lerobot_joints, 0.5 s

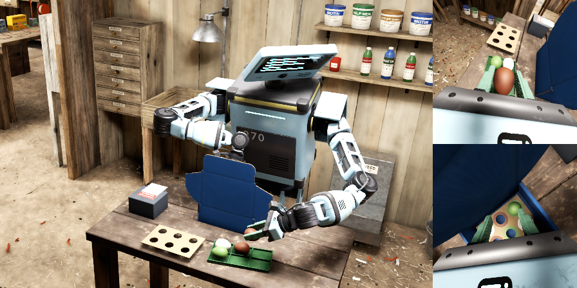R joints 105 21 -97 125 -117 98 132, 394 -64 133, 42 -12 -90, -44 -90 -8, 55. L joints 73 36 -58 73 -65 60 -65, 585 118 115, 11 -86 -50, -99 -15 4, 42. Torso joints 481. Base. Camera 1866 527 1032, -84 -36 -40, -41 91 4
{"right_j1.pos": 105.4, "right_j2.pos": 20.5, "right_j3.pos": -97.5, "right_j4.pos": 125.3, "right_j5.pos": -117.4, "right_j6.pos": 97.9, "right_j7.pos": 131.9, "right_grip.pos": 50, "left_j1.pos": 73.4, "left_j2.pos": 35.9, "left_j3.pos": -58.4, "left_j4.pos": 73.5, "left_j5.pos": -64.8, "left_j6.pos": 60.0, "left_j7.pos": -64.7, "left_grip.pos": 38, "t1.pos": 480.7, "forward.pos": 0.0, "left.pos": 0.0, "turn_left.pos": 0.0}

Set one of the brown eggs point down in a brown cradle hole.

{"right_j1.pos": 110.0, "right_j2.pos": 14.2, "right_j3.pos": -83.0, "right_j4.pos": 128.8, "right_j5.pos": -114.5, "right_j6.pos": 90.9, "right_j7.pos": 130.7, "right_grip.pos": 50, "left_j1.pos": 50.1, "left_j2.pos": 48.1, "left_j3.pos": -35.0, "left_j4.pos": 89.0, "left_j5.pos": -31.9, "left_j6.pos": 65.4, "left_j7.pos": -80.0, "left_grip.pos": 36, "t1.pos": 480.6, "forward.pos": -0.1, "left.pos": 0.0, "turn_left.pos": 0.0}
